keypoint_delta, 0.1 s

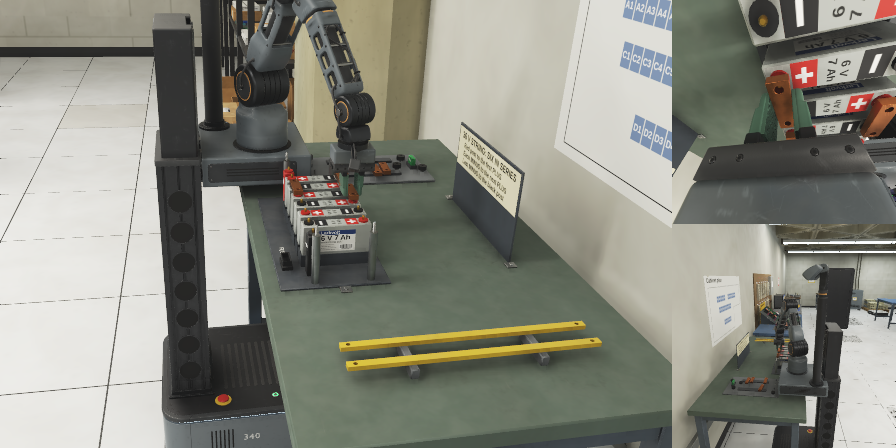R 58 616 1515, 0 100 0, -98 0 -20, 21. Base. Camera 739, 2 42 91, 100 -4 0

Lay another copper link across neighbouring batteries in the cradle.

R500504500479501496520501505 B500500500
